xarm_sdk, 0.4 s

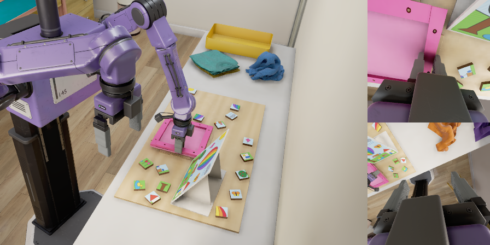R 530 -246 1255, 0 0 -100, 0 -100 0, 94. L 434 201 842, 0 0 -100, 26 -97 0, 22. Base. Camera 936 -708 1781, -37 69 -62, 85 52 7
right.set_servo_cartesian([530.1, -246.4, 1255.0, -180.0, -0.1, 0.0])
right.set_gripper_position(850)
left.set_servo_cartesian([434.2, 200.6, 841.7, 179.9, 0.3, 15.0])
left.set_gripper_position(201)
base.move(0.0, 0.0, 0.0)

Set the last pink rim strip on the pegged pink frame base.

right.set_servo_cartesian([529.9, -246.3, 1255.1, -180.0, -0.1, 0.0])
left.set_servo_cartesian([433.1, 200.8, 833.6, 179.9, 0.2, 15.0])
left.set_gripper_position(102)
base.move(0.1, 0.0, 0.0)
